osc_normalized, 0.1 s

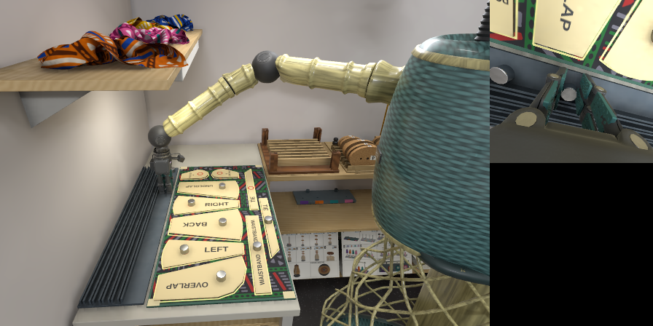R 936 -186 809, 0 0 -100, -31 95 0, 27. Base. Camera 374 756 1490, 21 -86 -47, -97 -24 1

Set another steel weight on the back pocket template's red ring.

[-0.006, -0.001, 0.031, 0.000, 0.000, 0.000, 0.68, 0.000, 0.000, 0.000]
